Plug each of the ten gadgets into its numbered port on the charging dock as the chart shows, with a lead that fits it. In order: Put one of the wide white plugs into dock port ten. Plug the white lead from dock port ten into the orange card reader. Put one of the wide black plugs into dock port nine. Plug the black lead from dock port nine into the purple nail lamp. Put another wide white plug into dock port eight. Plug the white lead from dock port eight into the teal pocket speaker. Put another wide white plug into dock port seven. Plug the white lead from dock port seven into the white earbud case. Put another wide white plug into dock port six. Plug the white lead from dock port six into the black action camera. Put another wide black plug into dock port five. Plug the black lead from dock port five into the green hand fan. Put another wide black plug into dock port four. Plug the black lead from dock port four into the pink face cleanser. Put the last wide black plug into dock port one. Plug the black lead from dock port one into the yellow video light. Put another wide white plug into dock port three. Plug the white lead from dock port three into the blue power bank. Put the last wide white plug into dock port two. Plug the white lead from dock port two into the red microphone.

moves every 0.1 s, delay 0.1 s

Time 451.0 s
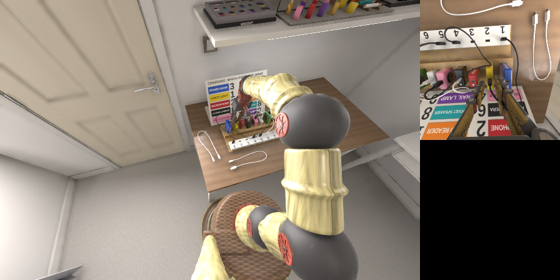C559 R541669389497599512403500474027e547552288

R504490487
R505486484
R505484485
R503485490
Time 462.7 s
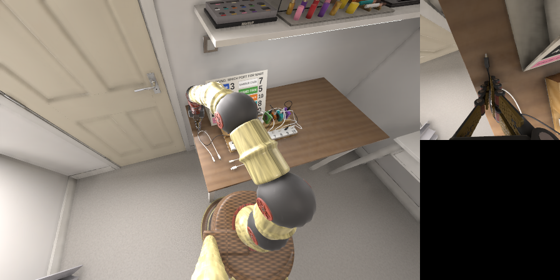C559 R481694392500600500600500500001e519570310

R501505494
hold
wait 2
R501498499500500500525
hold
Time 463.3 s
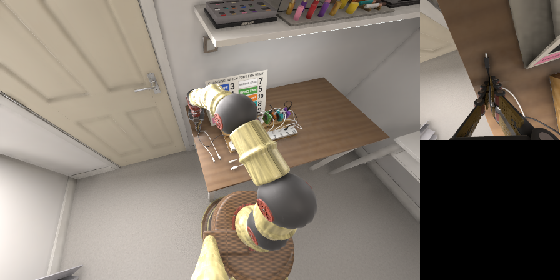C559 R481697390500600500600500500001e518571310

hold
hold
hold
hold
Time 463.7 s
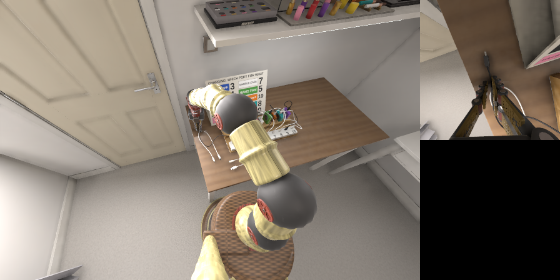C559 R481697390500600500600500500013e518571310

hold
hold
R501496500
R501491503500499501500
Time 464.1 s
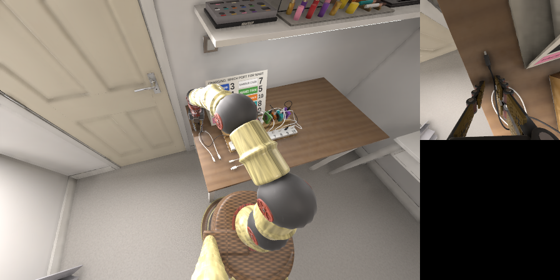C559 R481697390500600500600500500026e518571310

R500486508
R499483515500498500500
R499485518500497500500
R499490518500497500500
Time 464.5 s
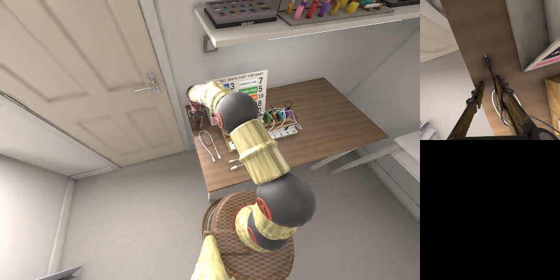C559 R480692394500600500600500501026e519570311

R499494514
R500496509500499500500
R500496505
hold
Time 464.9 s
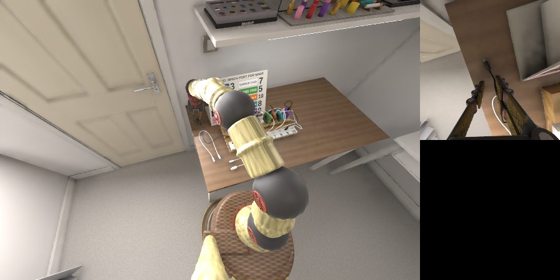C559 R480690400500600500600500504026e518572314

hold
hold
hold
Re500511499
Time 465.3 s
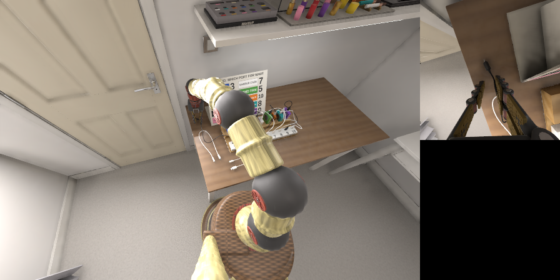C559 R480689401500600500600500505026e518572315

hold
R501499501500498500500
R500500505500496500500
R499501509500494500500
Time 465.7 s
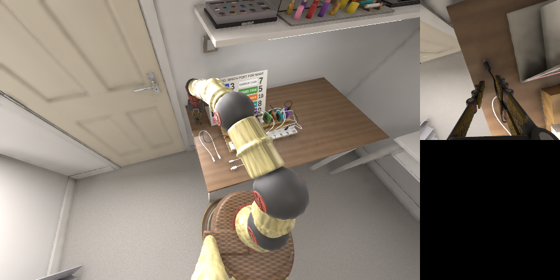C559 R480689401500600500600500506026e518573315

R499502513501493500500
R499503513501493500500
R499505511500493500500
R499505508500495500500
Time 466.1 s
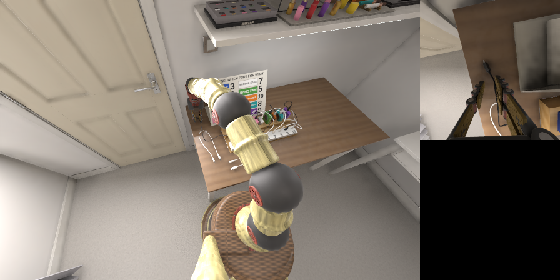C559 R479691406500600500599500515027e517577318

R500505504500497500500
R501503501501498501500
R501501500
Re498511503
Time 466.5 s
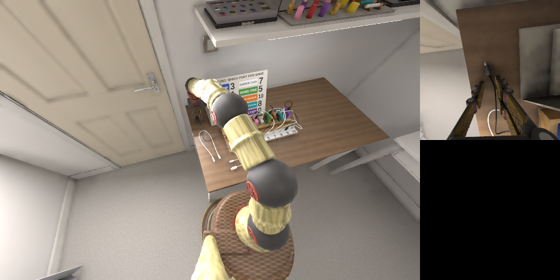C559 R479694409500600500598500521026e516580320

R501498499500500500500
hold
hold
hold
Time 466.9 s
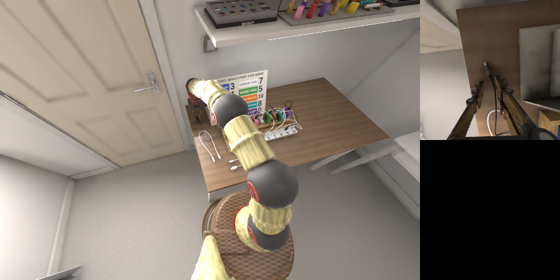C559 R479694409500600500598500521026e517580320

R500498500
R500499502
R499500505
R499502506
R498503507
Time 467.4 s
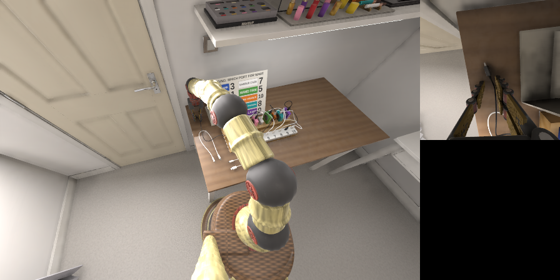C559 R478695411500600500598500521026e516581322

R498503507500499500500
R499503505
R500503503
R501502501
